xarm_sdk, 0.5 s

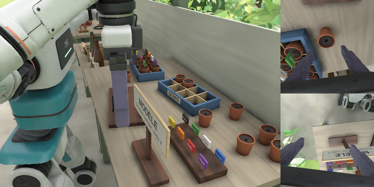R 340 -349 324, 0 0 -100, 0 100 0, 128. L 348 415 114, -5 40 -91, -99 -13 0, 77. Base. Camera 353 -748 563, 6 87 -49, 100 -8 -2
right.set_servo_cartesian([339.6, -349.4, 323.9, 179.9, 0.0, 180.0])
right.set_gripper_position(850)
left.set_servo_cartesian([348.3, 415.0, 113.6, -179.9, 23.9, -82.6])
left.set_gripper_position(508)
base.move(0.0, 0.0, 0.0)

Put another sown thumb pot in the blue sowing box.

right.set_servo_cartesian([339.7, -350.1, 323.6, 180.0, 0.0, 180.0])
left.set_servo_cartesian([347.8, 415.1, 98.0, -180.1, 24.0, -81.9])
base.move(0.0, 0.1, 0.0)
